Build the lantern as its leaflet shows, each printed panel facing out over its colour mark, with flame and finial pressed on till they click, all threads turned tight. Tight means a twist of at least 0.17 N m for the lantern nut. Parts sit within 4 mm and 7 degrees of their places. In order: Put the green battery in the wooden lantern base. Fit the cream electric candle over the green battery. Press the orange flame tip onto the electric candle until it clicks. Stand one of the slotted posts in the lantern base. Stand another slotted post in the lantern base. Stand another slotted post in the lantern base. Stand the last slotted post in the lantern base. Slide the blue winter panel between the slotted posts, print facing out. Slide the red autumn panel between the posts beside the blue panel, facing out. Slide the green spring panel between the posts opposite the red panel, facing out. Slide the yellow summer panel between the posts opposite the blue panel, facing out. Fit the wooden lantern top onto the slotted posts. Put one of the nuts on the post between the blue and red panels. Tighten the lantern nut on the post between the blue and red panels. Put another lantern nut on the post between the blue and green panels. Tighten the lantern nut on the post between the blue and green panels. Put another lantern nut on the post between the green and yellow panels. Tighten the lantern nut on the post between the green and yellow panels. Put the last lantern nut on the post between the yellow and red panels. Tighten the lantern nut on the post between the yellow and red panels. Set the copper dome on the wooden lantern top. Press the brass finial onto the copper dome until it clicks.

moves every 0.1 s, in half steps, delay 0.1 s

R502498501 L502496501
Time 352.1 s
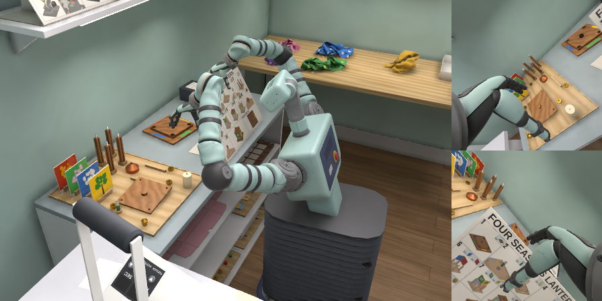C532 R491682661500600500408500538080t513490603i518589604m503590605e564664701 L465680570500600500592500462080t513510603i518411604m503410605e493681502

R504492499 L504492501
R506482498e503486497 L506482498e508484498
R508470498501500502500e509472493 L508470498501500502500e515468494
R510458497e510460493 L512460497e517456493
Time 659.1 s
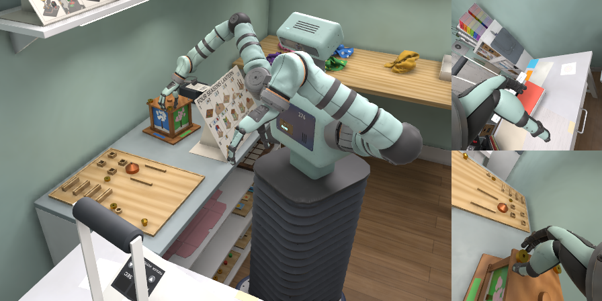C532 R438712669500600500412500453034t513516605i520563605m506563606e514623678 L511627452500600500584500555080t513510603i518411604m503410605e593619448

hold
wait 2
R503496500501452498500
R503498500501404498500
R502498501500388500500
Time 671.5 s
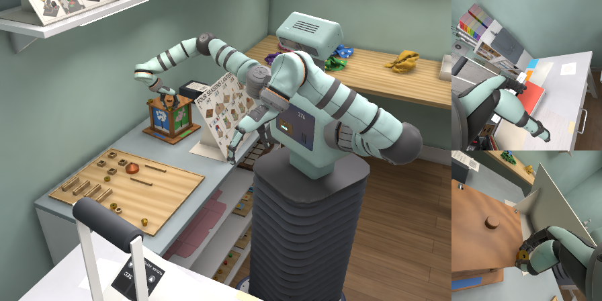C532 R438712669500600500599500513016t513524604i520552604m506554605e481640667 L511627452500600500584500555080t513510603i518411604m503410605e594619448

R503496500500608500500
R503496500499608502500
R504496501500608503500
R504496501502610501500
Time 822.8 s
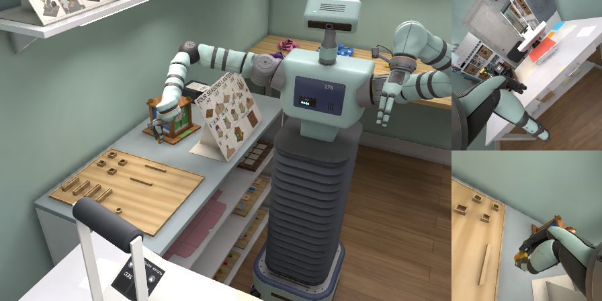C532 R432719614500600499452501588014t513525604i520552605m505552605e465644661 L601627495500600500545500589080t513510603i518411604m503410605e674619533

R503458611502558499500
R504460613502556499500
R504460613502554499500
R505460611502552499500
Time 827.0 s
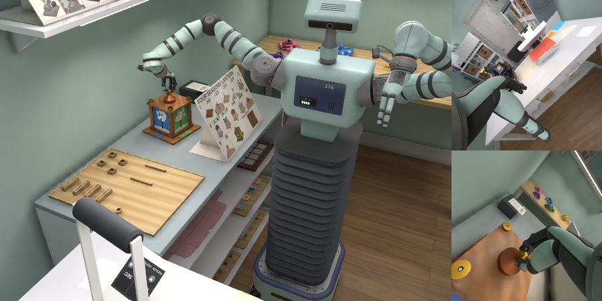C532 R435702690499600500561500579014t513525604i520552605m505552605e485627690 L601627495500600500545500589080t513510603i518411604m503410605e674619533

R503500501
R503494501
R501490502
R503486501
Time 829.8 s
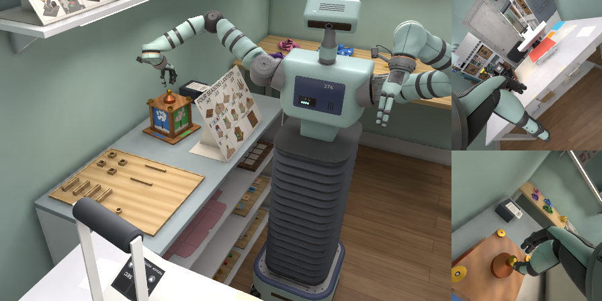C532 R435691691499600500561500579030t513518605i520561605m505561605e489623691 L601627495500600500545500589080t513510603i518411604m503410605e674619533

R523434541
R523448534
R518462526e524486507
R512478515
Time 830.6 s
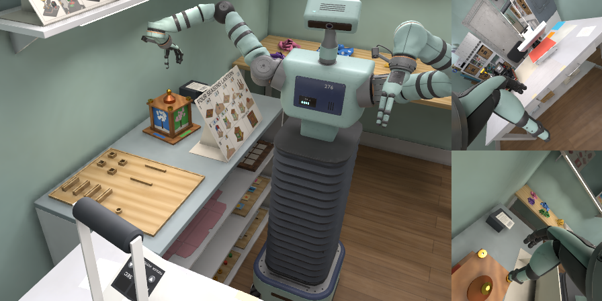C532 R441674701500600500561500579060t513503605i520575605m505576605e498615693 L601627495500600500545500589080t513510603i518411604m503410605e674619533

hold
hold
hold
hold
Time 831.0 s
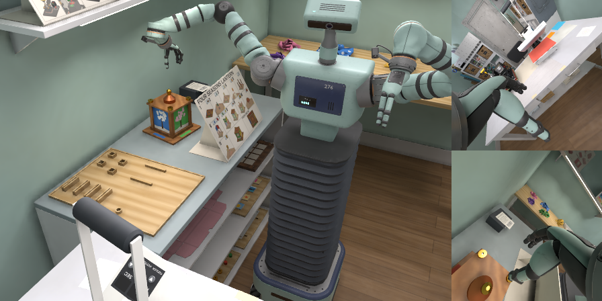C532 R441674701500600500561500579060t512503605i520575605m505576605e498615693 L601627495500600500545500589080t513510603i518411604m503410605e674619533

hold
hold
hold
hold
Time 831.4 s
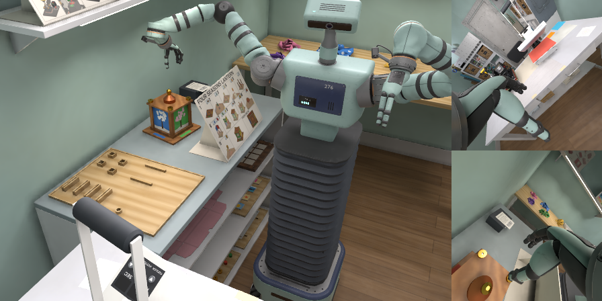C532 R441674701500600500561500579060t512503605i520575605m505576605e498615693 L601627495500600500545500589080t513510603i518411604m503410605e674619533

done
